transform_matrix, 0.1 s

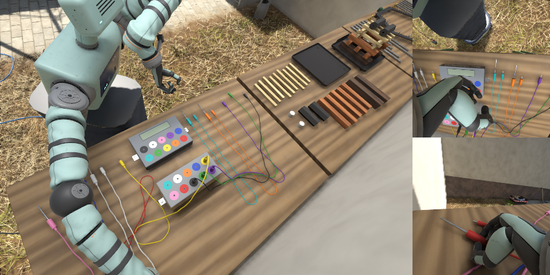R 403 -777 819, 3 -56 -83, -100 -5 0, 5, tips 14 26 90, 15 49 92, 5 36 62. L 445 -68 1037, 92 -2 -39, 38 27 88, 10, tips 14 -23 91, 15 -56 92, 5 -36 62. Base. Camera 552 -541 1584, 4 48 -88, 98 16 14
right matrix: 0.043 -0.999 0.029 0.403 -0.829 -0.052 -0.557 -0.777 0.558 0.000 -0.830 0.819; gripper: 0.005; thumb: 0.014 0.026 0.090; index: 0.015 0.049 0.092; middle: 0.005 0.036 0.062
left matrix: -0.088 0.384 0.919 0.445 0.963 0.269 -0.020 -0.068 -0.255 0.883 -0.394 1.037; gripper: 0.010; thumb: 0.014 -0.023 0.091; index: 0.015 -0.056 0.092; middle: 0.005 -0.036 0.062
base: 0.000 0.000 0.000

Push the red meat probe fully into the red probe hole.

right matrix: 0.043 -0.999 0.028 0.403 -0.829 -0.052 -0.557 -0.777 0.558 0.001 -0.830 0.817; gripper: 0.000; thumb: 0.016 0.040 0.083; index: 0.018 0.037 0.084; middle: 0.005 0.036 0.059
left matrix: -0.089 0.384 0.919 0.446 0.963 0.269 -0.020 -0.068 -0.254 0.883 -0.394 1.037; thumb: 0.014 -0.024 0.091; index: 0.015 -0.055 0.092
